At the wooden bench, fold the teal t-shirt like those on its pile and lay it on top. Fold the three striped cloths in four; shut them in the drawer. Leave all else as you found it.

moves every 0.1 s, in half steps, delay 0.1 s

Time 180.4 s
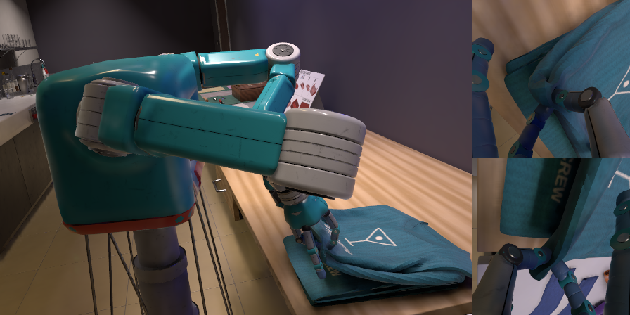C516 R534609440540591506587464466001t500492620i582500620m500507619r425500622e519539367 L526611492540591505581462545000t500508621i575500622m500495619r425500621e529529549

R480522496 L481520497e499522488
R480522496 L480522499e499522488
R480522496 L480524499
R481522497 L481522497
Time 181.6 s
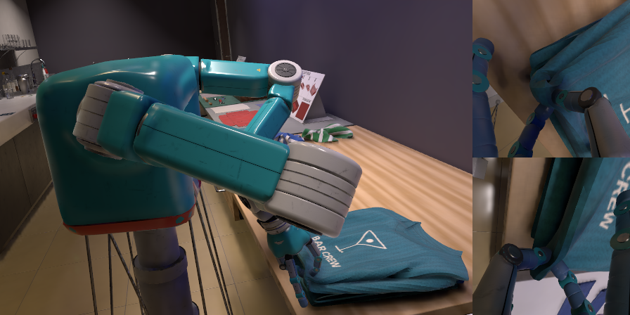C516 R525623438540591506587464466001t500492620i582500620m500507619r425500622e517550367 L517624490540591505581462545000t500508621i575500622m500495619r425500621e528541543

hold
Lt500476481
Rt500516488i503500498m500477481r496500498 Lt500483487i504500498m500523481r496500499
Rt500497498i509500494m500499496r489500494 Lt500502497i513500493m500501496r488500494
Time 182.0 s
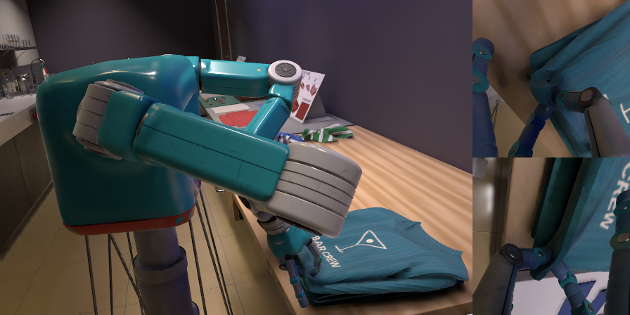C516 R525623438540591506587464466001t500492620i582500619m500507619r425500622e517550367 L517624490540591505581462545000t500508621i575500622m500495619r424500621e528541543

Rt500480502i510500493m500520503r484500490 Lt500520502i519500488m500478503r484500491
Rt500477503m500526504r488500492 Lt500524502i515500491m500473504r487500491
Rt500478503i505500496m500527505r489500492 Lt500522503i510500492m500472505r491500493
Rt500491501i504500497m500514502r492500494 Lt500509501i505500496m500486502
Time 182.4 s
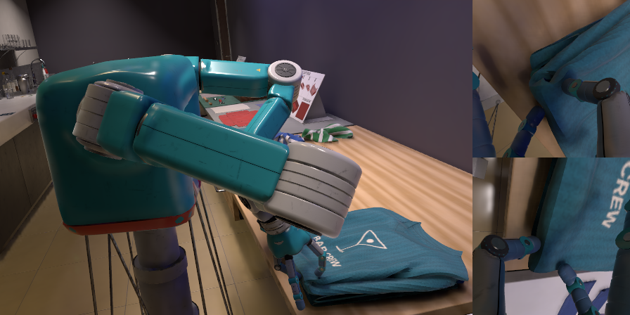C516 R525623438540591506587464466038t500473622i591500613m500524622r410500614e517550367 L517624490540591506581462545038t500527623i593500612m500476622r409500613e528541543

Rt500498500i504500497m500504500 Lm500496500r495500495
Ri504500497 Lt500499500
Rm500499500 Lm500501500
Rt500501500
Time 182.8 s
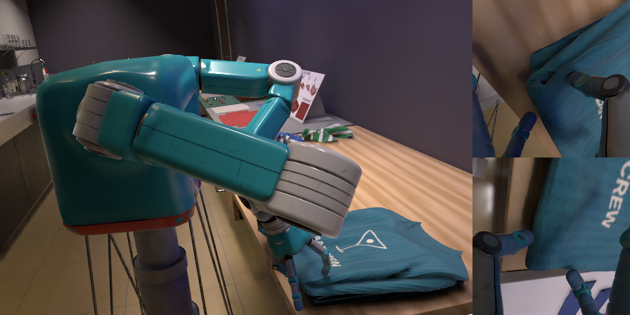C516 R525623438540591506587464466051t500467623i595500610m500532623r404500608e517550367 L517624490540591506581462545051t500532623i596500608m500468623r408500612e528541543

hold
hold
R496482500499500502500t500499500m500501500 L496484500501500503500t500501500m500499500
R493466501500500504500t500496500m500504500 L494466499500500504500t500504500m500496500
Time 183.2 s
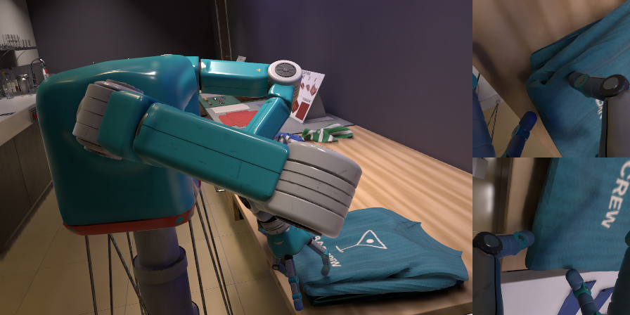C516 R524622438540591506587464466050t500468623i596500609m500532623r403500608e517550367 L517624490540591506581462545051t500532623i596500608m500468623r408500612e528541543

R493450501501500507500 L492450498501500507500
R496440500500502509500t500496500m500504500 L491440500502500510500t500503500m500496500e504454509
R500434500501506512500t500495500m500505500 L495434502501502512500t500505500m500495500e504444518
R505430503501512514500 L501430503500506513500t500504500e502444530
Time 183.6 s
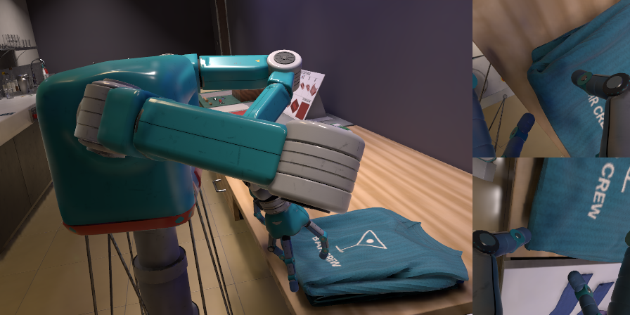C516 R523611438535594506588469465059t500464623i596500608m500536623r404500608e518543366 L516613490534594506583467545059t500536623i596500608m500464623r408500612e529534545

R513430505501516516500t500493500m500507500 L505430507499508515500t500507500m500492500
R521434507501518516500t500496500m500504500 L510432515498508517500t500503500m500496500
R528436508501518516500t500492500m500509500 L516432522501508516500t500508500m500491500
R534438509500518513500t500497500m500504500 L519436524499510515500t500504500m500496500e485448551
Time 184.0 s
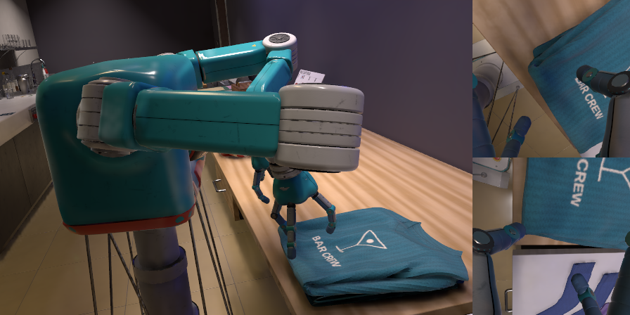C516 R527597439524597503587480454071t500457623i596500608m500542623r404500608e519531366 L518598492524597503589477540071t500542623i596500608m500458623r408500612e529522553

R542442511500518513500t500492500m500509500 L522440527499510515500t500509500m500491500e482454556
R545446513501518514500t500497500m500504500 L525444529499508515500t500504500m500496500
R550450513500516513500t500491500m500509500 L530448534500506513500t500508500m500491500
R553454512501516512500t500497500m500503500 L531452535498508512500t500504500m500496500
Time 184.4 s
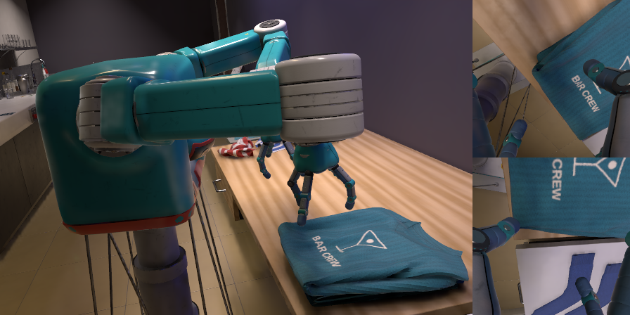C516 R536585442513599501581490443085t500451623i596500608m500549623r404500608e520524368 L523586499513599501593487534086t500550623i596500608m500451623r408500612e525512566

R556458514501516512500t500492500m500508500 L533456536498508512500t500508500m500492500
R556460514499514511500t500497500m500503500 L533458536501506512500t500503500m500497500
R553466515500512509500t500493500m500507500 L534462534502506510500t500506500m500493500
R548472512501510507500t500498500m500502500 L529468531500506509500t500502500m500497500
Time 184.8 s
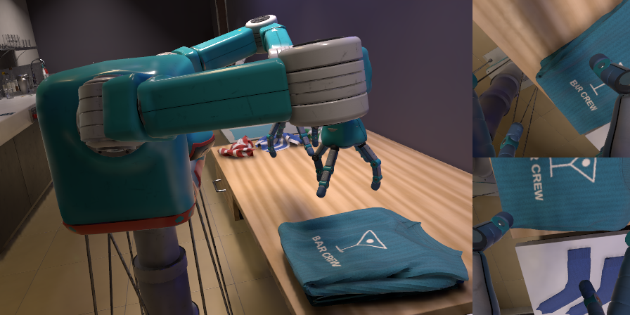C516 R547576445504600500575497434098t500444623i596500608m500556623r404500608e523520374 L530577507504600500596496529100t500557623i596500608m500444624r408500612e520508576

R535478507502508505500t500495500m500505500 L522478523499504506500t500504500m500495500r498500498
R522484505501506503500 L514484516500502504500
R512492502 L505490507
L501496503r498500498
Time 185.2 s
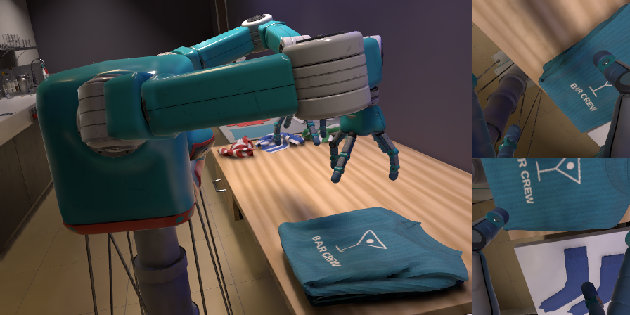C516 R554573446500600500571500430108t500439623i596500608m500560624r404500608e525519379 L535573511500600500596500527109t500561624i596500608m500439624r409500613e517507581

R497498501500500500500
hold
Lr496500497
B500500503
B500500509
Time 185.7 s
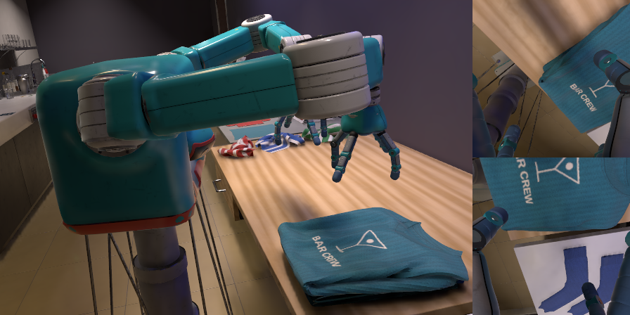C516 R555573447500600500571500430109t500438623i596500608m500561623r404500608e525519379 L535573512500600500596500527109t500561623i596500608m500439624r409500613e517507581

Lr497500497 B500500516
Lr497500497 B500500523
Lr497500497 B500501529
B500502534
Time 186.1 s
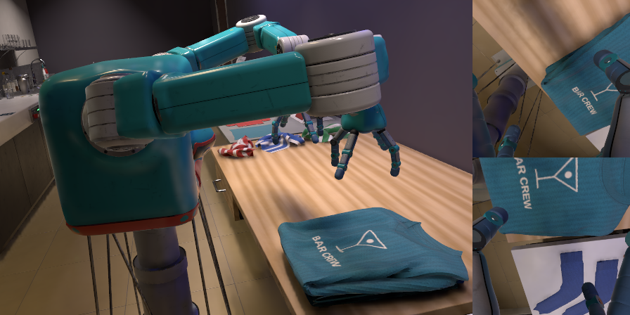C516 R556573450500600500574500433109t500438623i596500608m500561623r404500608e529519382 L534573515500600500595500530109t500561623i596500608m500439624r407500611e513507583

B500503539
L499498502 B500505544
B500506549
R499498502 B500508554
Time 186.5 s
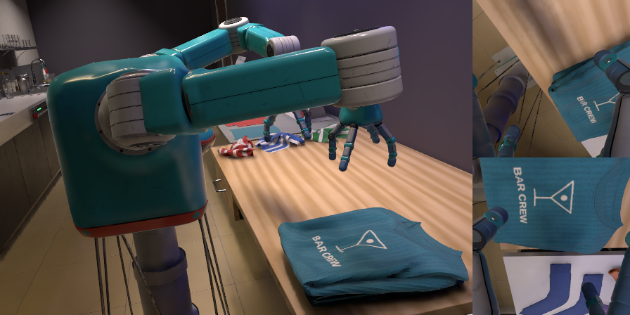C516 R558573464500600500582500443109t500438623i596500608m500561623r404500608e539519392 L527573525500600500590500543109t500561623i596500608m500439624r407500611e500507590

B500510558
B500512562
R500496500 B500514565
L499498502 B500517568
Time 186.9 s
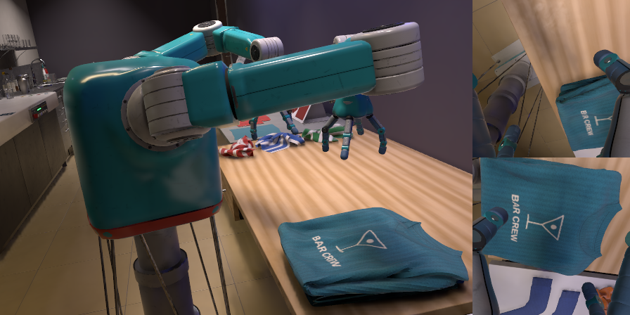C516 R559573484500600500591500460109t500438623i596500608m500561623r404500608e553519409 L517573538500600500581500559109t500561623i596500608m500439624r407500611e479507596

R499498502 B501519572
B501521575
R499498502 B502524575
B503526581
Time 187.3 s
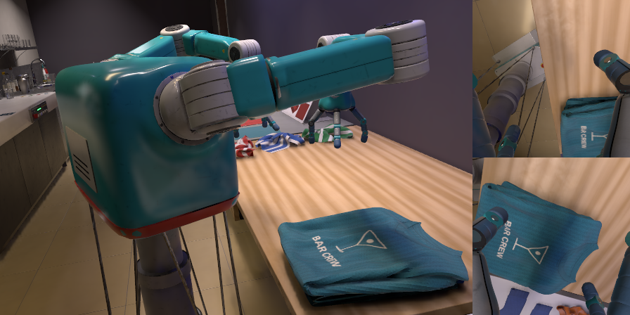C516 R555573508500600500598500480109t500438623i596500608m500561623r404500608e565519432 L503573551500600500566500575109t500561623i596500608m500439624r407500611e453507599

L497496501 B505529582
B505532575
B505535567
B505538563
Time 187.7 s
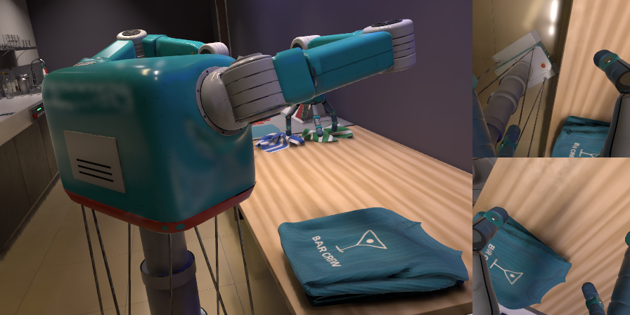C516 R543573536500600500600500509109t500438623i596500608m500561623r404500608e574519466 L480573564500600500542500591109t500561623i596500608m500439624r407500611e419507596

B505541563
B504543561
B504545561
B504549557
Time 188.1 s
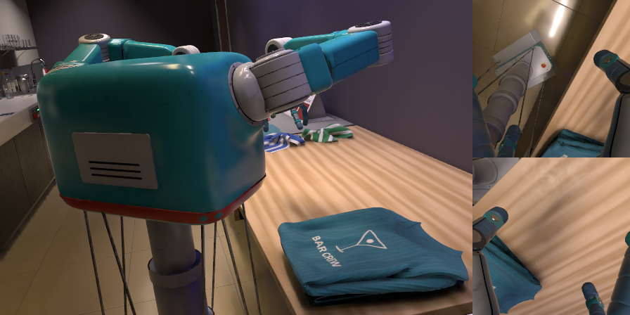C516 R529573557500600500595500530109t500438623i596500608m500561623r404500608e575519499 L462573569500600500521500598109t500561623i596500608m500439624r407500611e392507585

B503552553
B502554552
B502556549
B502559544
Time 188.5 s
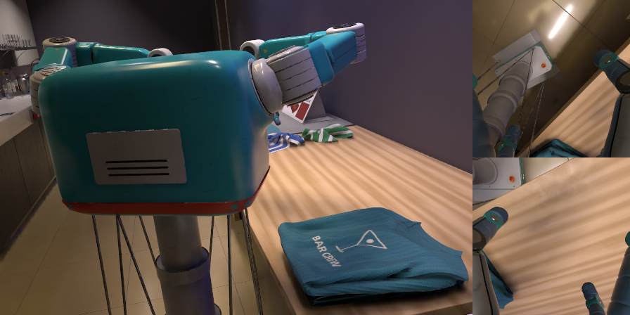C516 R508573576500600500584500554109t500438623i596500608m500561623r404500608e568519528 L441573571500600500496500600109t500561623i596500608m500439624r407500611e371507571

B501562541
L500498500 B500564537
B500566532
B500569526
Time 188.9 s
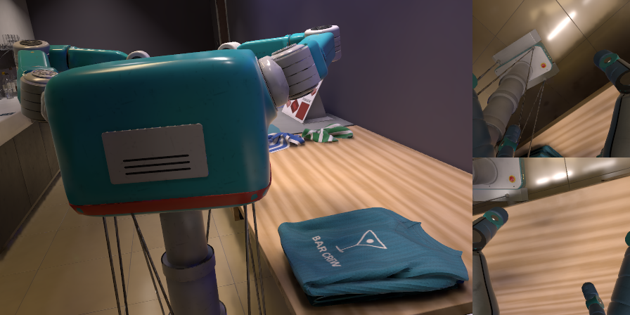C516 R493573586500600500574500567109t500438623i596500608m500561623r404500608e558519552 L427573570500600500480500598109t500561623i596500608m500439624r407500611e356507556

B499570521
B499572515
B498574510
B498575505
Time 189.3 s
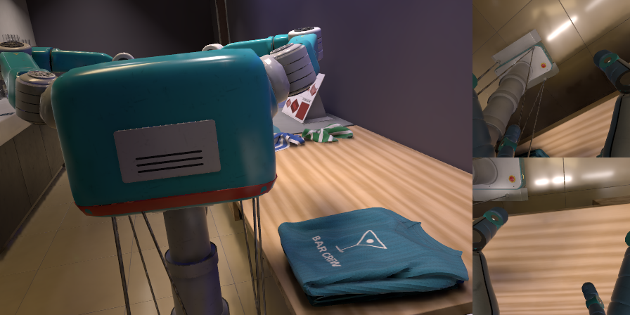C516 R480573592500600500565500576109t500438623i596500608m500561623r404500608e549519567 L416573568500600500467500594109t500561623i596500608m500439624r407500611e348507546

R502496496 B497576502
B496577495
B496578489
B496577500
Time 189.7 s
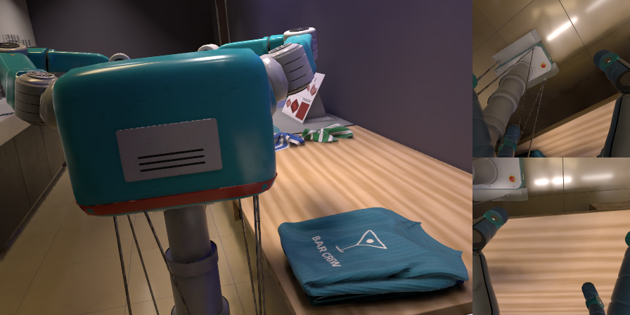C516 R478573594500600500564500577109t500438623i596500608m500561623r404500608e546519571 L415573569500600500466500594109t500561623i596500608m500439624r407500611e346507544

B500576508
B509577490
B516577482
R508500502 L507498504 B522577480
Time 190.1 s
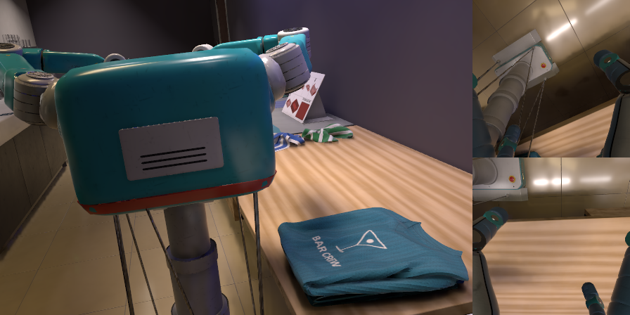C516 R472572598500600500560500580109t500438623i596500608m500561623r404500608e543519578 L410573570500600500461500592109t500561623i596500608m500439624r407500611e344507543

B529576478
B536575477
B542575477
B547574477
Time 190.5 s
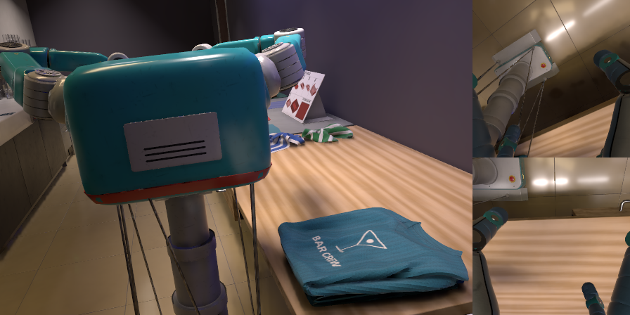C516 R470572615500600500560500580109t500438623i596500608m500561623r404500608e541519592 L408572586500600500461500592109t500561623i596500608m500439624r407500611e342507557

B552573477
B558571477
B562570477
B564569477
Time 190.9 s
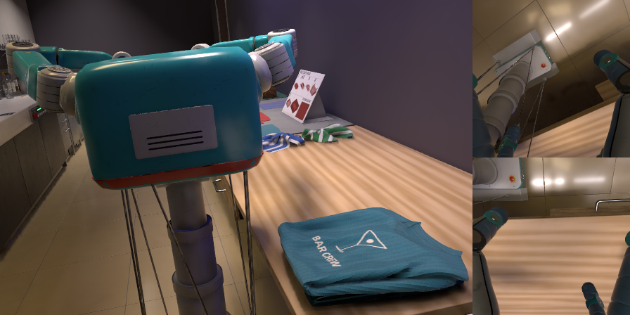C516 R466572639500600500560500580109t500438623i596500608m500561623r404500608e537519616 L404572611500600500461500592109t500561623i596500608m500439624r407500611e339507581

B566568477
B569567477
B570565477
B569564477
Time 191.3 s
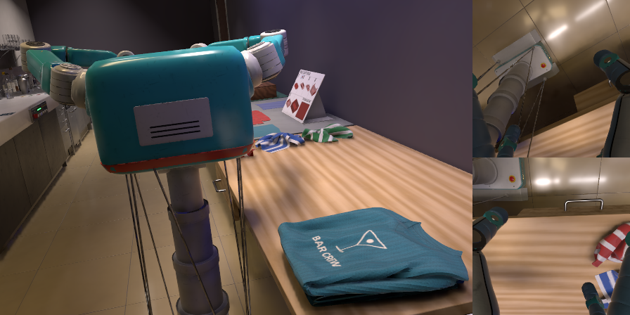C516 R462572670500600500560500580109t500438623i596500608m500561623r404500608e533519646 L400573642500600500461500592109t500561623i596500608m500439624r407500611e334507610

B569563477
B567561476
L502496496 B565560476
B563559476
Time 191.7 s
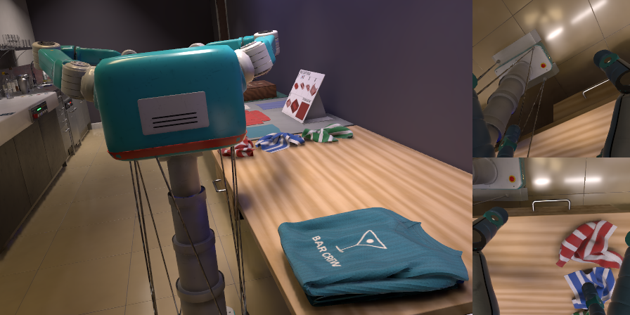C516 R457573700500600500560500580109t500438623i596500608m500561623r404500608e529519677 L396573672500600500460500592109t500561623i596500608m500439624r407500611e330507641

B560558476
B556557476
B550556476
B545555476
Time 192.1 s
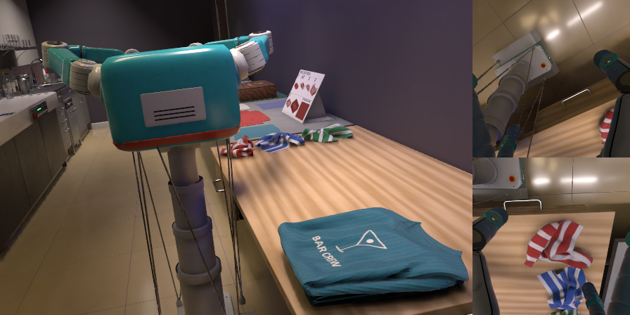C516 R454573727500600500560500580109t500438623i596500608m500561623r404500608e525519704 L392573699500600499460500592109t500561623i596500608m500439624r407500611e326507668

B540555476
R502496496 B534554476
B527554476
B520553476
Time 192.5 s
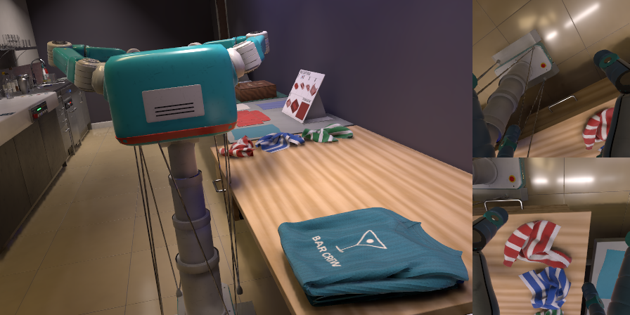C516 R451573744500600500560500580109t500438623i596500608m500561623r404500608e522519722 L389573716500600499460501592109t500561623i596500608m500439624r407500611e323507686

L501496494 B514553476
B507553476
hold
hold
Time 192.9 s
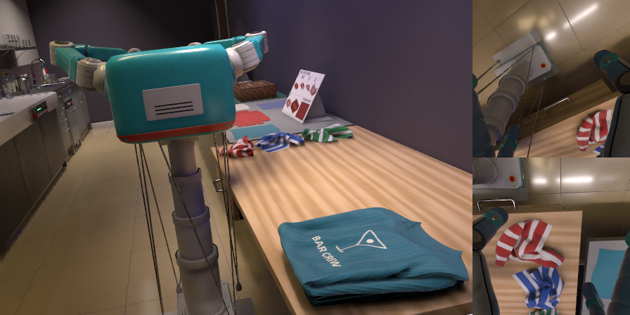C516 R452573750500600500561500579109t500438623i596500608m500561623r404500608e522519729 L390573723500600500462500593109t500561623i596500608m500439624r407500611e323507694

hold
R496498498
hold
hold
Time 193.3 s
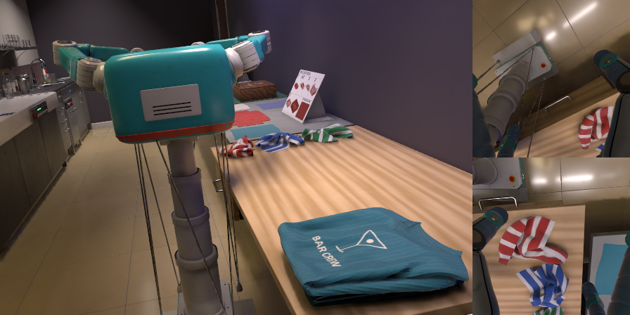C516 R453573749500600500562500578109t500438623i596500608m500561623r404500608e524519725 L391573723500600500464500593109t500561623i596500608m500439624r407500611e324507698

hold
hold
hold
hold
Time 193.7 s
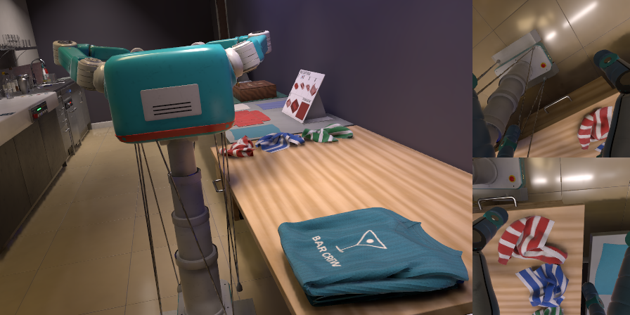C516 R455573749500600500563500577109t500438623i596500608m500561623r404500608e524519726 L392573723500600500465500594109t500561623i596500608m500439624r407500611e324507698

B504500506
B514500516
B526501534
R494502508 L494502506 B538502548
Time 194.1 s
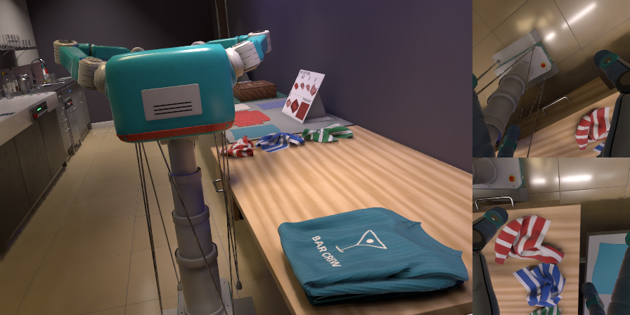C516 R451572754499600500560500580109t500438623i596500608m500561623r404500608e524519729 L389572726499600500461500592109t500561623i596500608m500439624r407500611e324507702

L491500500 B548502537
B554503541
R504500502 B556505544
B555506541
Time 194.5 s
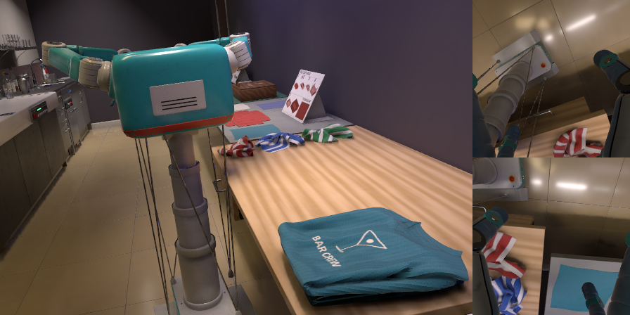C516 R431572773499600500548500588109t500438623i596500608m500561623r404500608e503519763 L374572737500600500448500586109t500561623i596500608m500439624r407500611e311507701

B548506530
B538508515
R510494494 B525509500
hold
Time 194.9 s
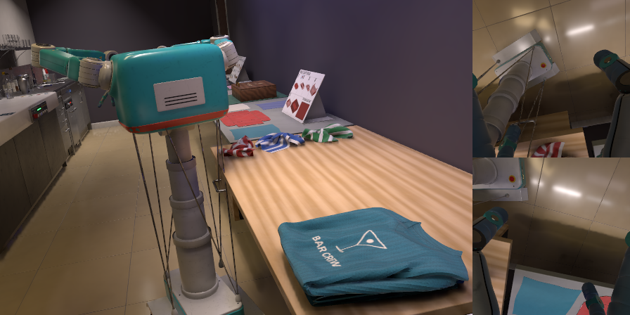C516 R405573794500600500533501594109t500438623i596500608m500561623r404500608e480519793 L355573748500600499435501576109t500561623i596500608m500439624r407500611e300507701

B503510478
B501509487
L500498500 B501508486
B501508480
